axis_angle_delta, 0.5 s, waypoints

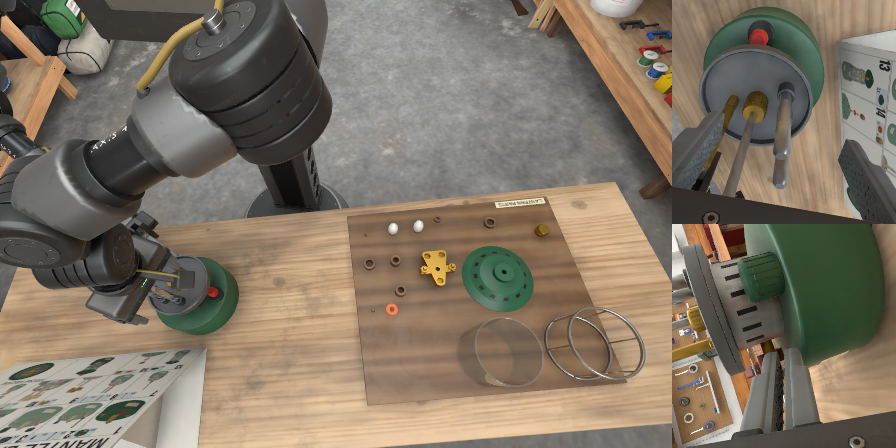R 471 -28 89, 35 89 -31, -12 -28 -95, 4. L 567 52 209, -3 -21 -98, 99 -16 0, 90. Base. Camera 651 413 735, -43 -13 -89, -17 98 -6

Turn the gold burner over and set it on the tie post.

right position: -2.2 -3.4 12.0; rotation: 0.42 0.91 0.00 40.5; gripper: 0.7
left position: -3.3 9.7 -0.1; rotation: 0.14 -0.18 -0.97 13.3
base: 0.0 0.0 0.0
